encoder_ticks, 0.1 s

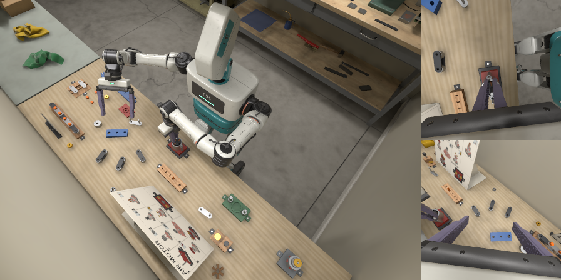R joints 72 63 -32 112 -88 97 10, 480 -272 222, 47 34 -82, 58 -81 0, 128. L joints 102 7 -86 101 -77 93 1, 351 -40 86, 0 0 -100, -100 5 0, 12. Torso joints 286. Base. Camera 700 456 1151, -38 -29 -88, -65 76 3
2872,2763,1683,3324,1046,3156,2162,128,3206,2131,1067,3192,1167,3103,2060,12,286,0,0,2048

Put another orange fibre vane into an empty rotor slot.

2872,2763,1683,3323,1046,3156,2162,128,3205,2131,1066,3191,1166,3103,2059,17,286,0,0,2048
